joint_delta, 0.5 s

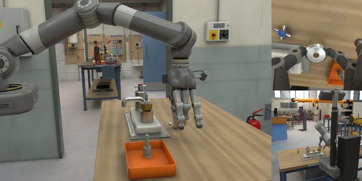R joints -4 58 -49 72 19 83 26, 682 -256 94, -1 1 -100, -10 -100 -1, 49, tips 0 -38 176, 30 100 175, 0 34 178, -30 94 176. Torso joints 791. Camera 304 -1018 349, 27 95 -19, 96 -28 -3

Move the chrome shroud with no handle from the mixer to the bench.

R515548514492549448536485t500515496i500500500m500477493r500500500
